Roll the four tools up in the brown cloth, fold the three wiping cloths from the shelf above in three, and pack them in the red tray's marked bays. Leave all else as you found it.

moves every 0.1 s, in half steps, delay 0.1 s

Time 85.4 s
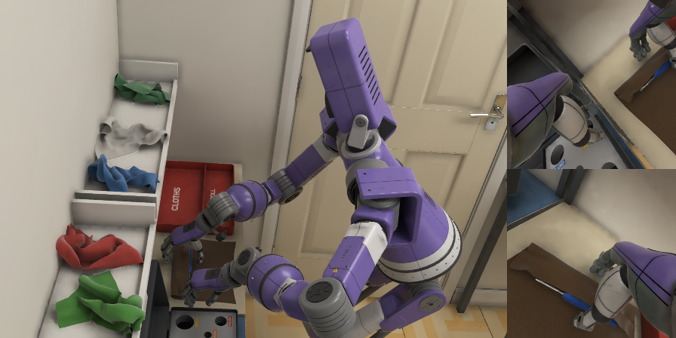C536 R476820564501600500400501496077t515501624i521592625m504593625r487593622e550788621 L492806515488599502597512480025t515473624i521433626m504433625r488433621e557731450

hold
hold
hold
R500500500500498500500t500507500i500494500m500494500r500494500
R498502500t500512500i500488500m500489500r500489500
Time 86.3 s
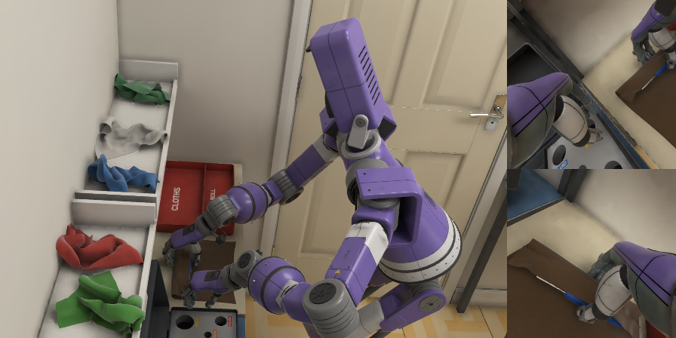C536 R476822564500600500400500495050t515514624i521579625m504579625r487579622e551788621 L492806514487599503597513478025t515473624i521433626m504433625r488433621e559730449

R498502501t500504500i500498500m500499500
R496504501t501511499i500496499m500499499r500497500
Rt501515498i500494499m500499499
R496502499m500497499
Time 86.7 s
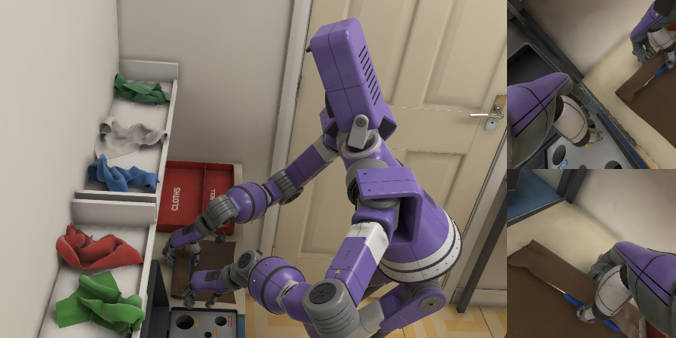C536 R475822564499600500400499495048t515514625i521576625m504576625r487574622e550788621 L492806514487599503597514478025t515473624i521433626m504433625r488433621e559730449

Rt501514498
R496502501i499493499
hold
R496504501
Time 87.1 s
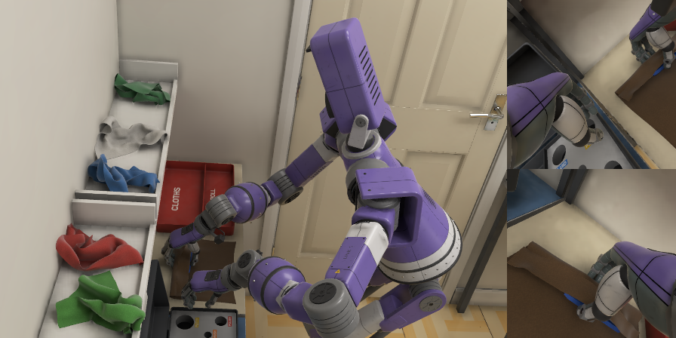C536 R475821564499600499400499495045t516516624i521576625m504575625r487573622e550788620 L492806514487599503597514478025t515473624i521433626m504433625r488433621e559730449

R496504499t500506500m500498500
R496502499m500498500r500498500
hold
Rt500505499i500496500m500498500
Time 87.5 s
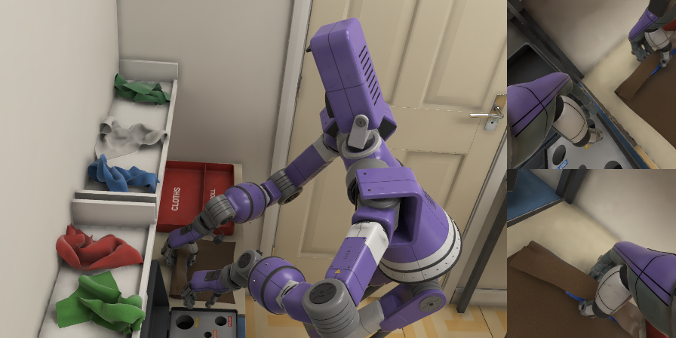C536 R474822564500600500400500495036t515521624i520571625m504573625r487571622e550788620 L492806514487599503597514478025t515473624i521433626m504433625r488433621e559730449

Rt500506499r500498500
Rm500498500
hold
Rt500507499i500496499r500498499
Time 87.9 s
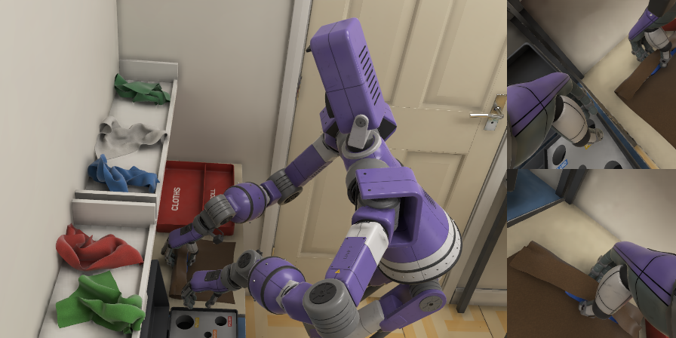C536 R474822564500600500400500495035t515521624i520571625m504571625r487570622e549788620 L492806514487599503597514478025t515473624i521433626m504433625r488433621e559730449

hold
hold
hold
hold
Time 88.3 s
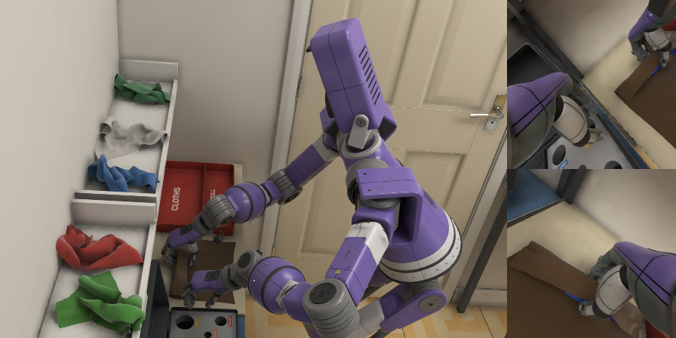C536 R474822564500600500400500495034t515521624i520570625m504571625r487569621e549787620 L492806514487599503597514478025t515473624i521433626m504433625r488433621e559730449

hold
hold
hold
hold
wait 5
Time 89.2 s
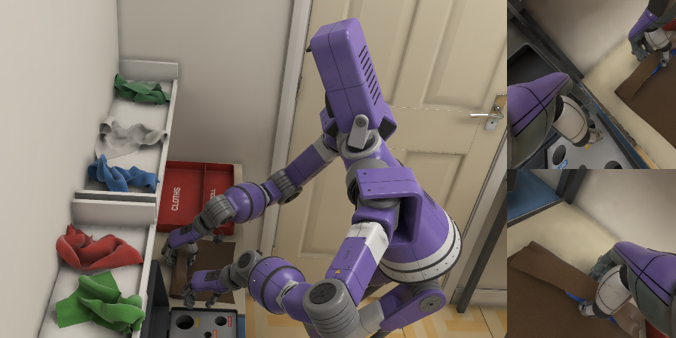C536 R474822564500600500400500495034t515521624i520570625m504571625r487568621e549787620 L492806514487599503597514478025t515473624i521433626m504433625r488433621e559730449

hold
Rm500499500
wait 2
Rr501500500
Rt501503500i501500500m500502500r500503500
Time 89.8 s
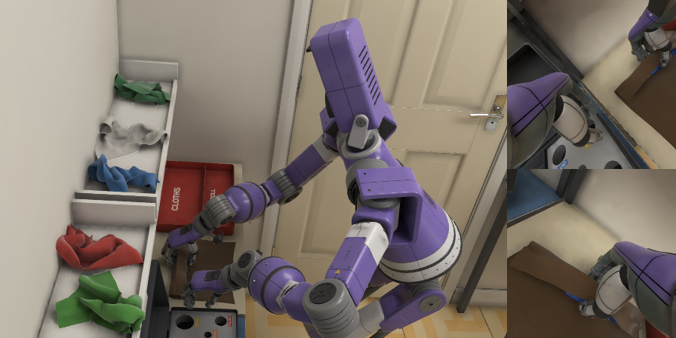C536 R474822564500600500400500495034t515521624i520570625m504571625r487568621e549787620 L492806514487599503597514478025t515473624i521433626m504433625r488433621e559730449

R500502502t500497500i500505500m500506500r500508501
R500502502502500499500t500493500i500509500m500508500r500510500
Rt500493500i500508500r500508500
hold
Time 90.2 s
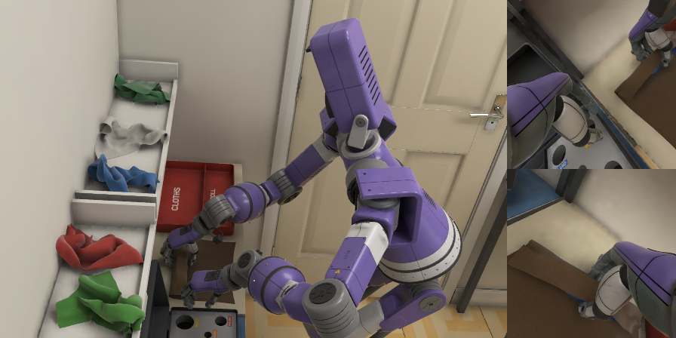C536 R474822564500600500400500495045t515517624i521577625m504577625r487577622e549787620 L492806514487599503597513478025t515473624i521433626m504433625r488433621e559730449

Rr500502500
hold
hold
R500488500 L505502505t500497500i500504500m500503500r500502500
R502474500 L512504511500498498500t500495500i500506500m500505500r500504500
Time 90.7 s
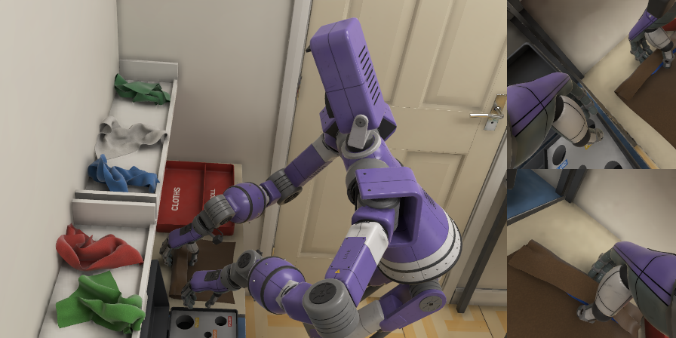C536 R474822564500600501400500495050t515514624i521580625m504579625r487580621e549787620 L492806514487599503597514478025t515473624i521433626m504433625r488433621e559730449

R503458503498500500500 L517506521501494496500t500495500m500505500r500504500e483502508
R510454509 L522506528499492496500t500495499i500503499m500501499r500504500
R525462523e500496533 L524508535499492496500t500499500i500501500m500502500r500501500
R540478537500502500500e514500551 L527510538500490494500t500499500m500501500r500501500
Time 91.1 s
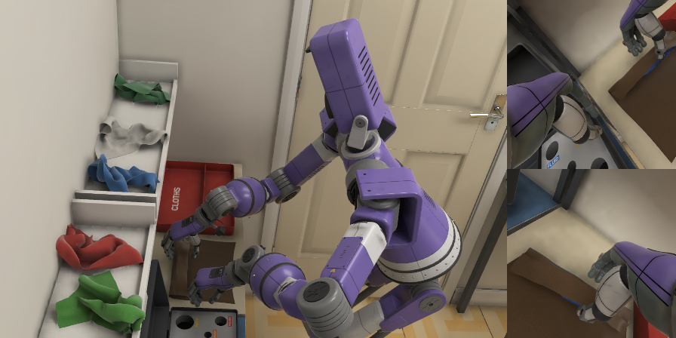C536 R476814565500600500400500495050t515514624i521580625m504579625r487580621e548787621 L496807519489599502598511482014t515467624i521439625m504438625r488438621e556731450

R551492544e529508555 L527510540500490494500
R557500545500502500500e539514551 L526512542500490494500
R556500547 L525512541500490494500
R555502545500502498500 L525514541500490494500
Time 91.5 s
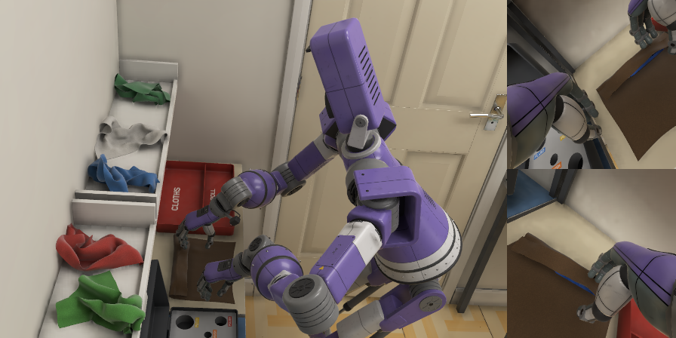C536 R486812574499600500400499497050t515514624i521580625m504579625r487580621e553788631 L501809527493600501599507489013t515467624i521439626m504439625r488438621e549734455

R557502542500502498500 L523512541500492494500
R561506536 L523514541500492494500
R563510528 L521516540500490494500
R563514520 L521520538500490494500e465522541
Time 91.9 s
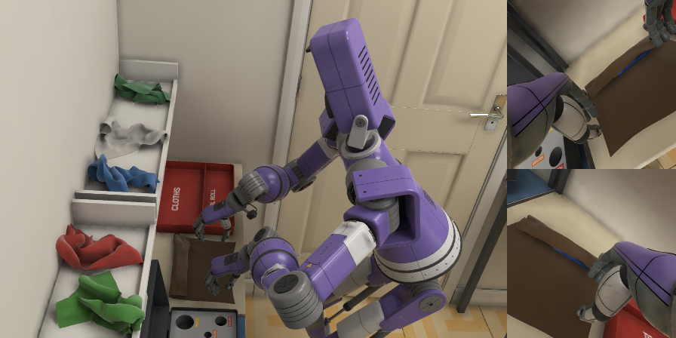C536 R498812582500600500400500497050t515514624i521580625m504579625r487580621e563790640 L506812535497600501600503496013t515467624i521439626m504439625r488438621e543739461

R555520512 L515526531499492496500
R542526507 L510530519
R524528504 L506528510500498500500
R512524501 L503520505500498500500
